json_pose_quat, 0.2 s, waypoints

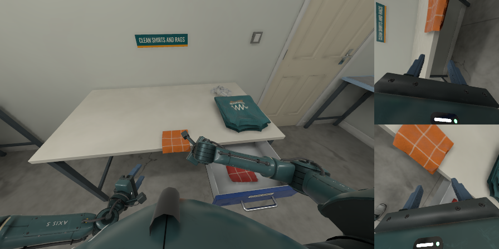R 465 -89 880, 63 3 -78, 62 -63 47, 71. L 401 170 834, 90 -26 -35, -37 -1 -93, 58. Base. Head -7 43. Camera 112 -10 1380, 73 -9 -68, -12 -99 0
{"right": {"position": [0.465, -0.089, 0.880], "rotation": [0.131, 0.849, 0.410, 0.306], "gripper": 0.071}, "left": {"position": [0.401, 0.170, 0.834], "rotation": [0.316, -0.530, 0.629, -0.473], "gripper": 0.058}, "base": [0.000, 0.000, 0.000], "head": [-0.120, 0.749]}

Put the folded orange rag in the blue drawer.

{"right": {"position": [0.467, -0.086, 0.868], "rotation": [0.166, 0.812, 0.446, 0.339]}, "left": {"position": [0.412, 0.155, 0.830], "rotation": [0.318, -0.532, 0.626, -0.472]}, "head": [-0.122, 0.750]}
